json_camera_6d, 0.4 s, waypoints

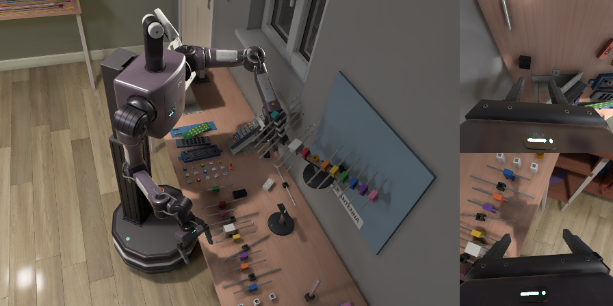R -119 376 1474, 27 86 43, -70 48 -53, 110. L 166 -42 1921, -15 39 91, -98 7 -19, 50. Base. Camera 1448, 9 -68 -73
{"right": {"position": [-0.119, 0.376, 1.474], "rotation": [0.664, 0.158, -0.731, -0.698, 0.481, -0.530], "gripper": 0.110}, "left": {"position": [0.166, -0.042, 1.921], "rotation": [0.137, 0.918, -0.373, -0.980, 0.070, -0.188], "gripper": 0.050}, "base": [0.000, 0.000, 0.000]}

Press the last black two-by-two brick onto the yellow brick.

{"right": {"position": [-0.120, 0.377, 1.474], "rotation": [0.664, 0.159, -0.731, -0.699, 0.481, -0.530], "gripper": 0.110}, "left": {"position": [0.196, -0.019, 1.959], "rotation": [0.118, 0.952, -0.281, -0.981, 0.067, -0.183], "gripper": 0.050}, "base": [0.000, 0.000, 0.000]}
